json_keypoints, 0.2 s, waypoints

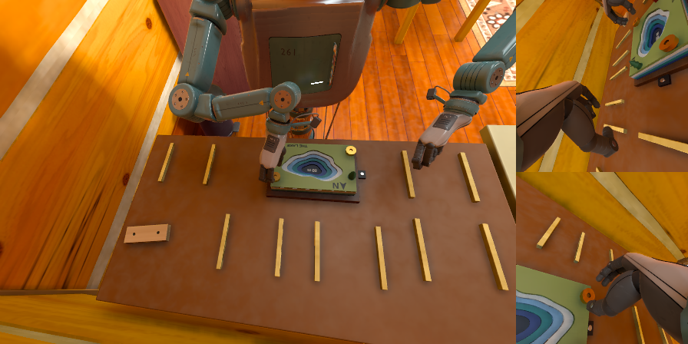R 435 -70 108, 0 0 -100, 91 -42 0, 41, tips 15 19 125, 24 74 125, 6 75 125. L 416 328 139, 45 10 -89, -65 72 -24, 28, tips 16 -17 107, 16 -76 107, 6 -43 74. Base. Camera 745 -11 722, -44 -16 -89, -11 99 -12
{"right": {"points": [434.9, -70.0, 227.8, 407.8, -57.4, 107.6, 463.0, -83.2, 107.9], "thumb": [15.2, 18.8, 124.8], "index": [23.7, 74.5, 125.4], "middle": [6.4, 75.0, 125.5]}, "left": {"points": [362.8, 315.6, 245.3, 400.8, 345.4, 132.9, 432.0, 311.0, 144.5], "thumb": [16.5, -17.1, 106.7], "index": [16.1, -76.5, 107.3], "middle": [6.1, -43.3, 74.0]}, "base": [0.0, 0.0, 0.000]}

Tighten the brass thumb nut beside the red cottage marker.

{"right": {"points": [435.4, -70.7, 231.6, 408.2, -58.2, 111.5, 463.1, -83.8, 111.7], "thumb": [15.0, 18.9, 124.8], "index": [23.7, 74.4, 125.5], "middle": [6.1, 75.6, 125.7]}, "left": {"points": [363.1, 315.5, 245.3, 400.9, 345.3, 132.8, 432.2, 310.9, 144.4], "thumb": [15.7, -17.0, 106.6], "index": [16.0, -76.4, 107.2], "middle": [6.2, -43.4, 73.7]}, "base": [0.0, -0.1, 0.000]}
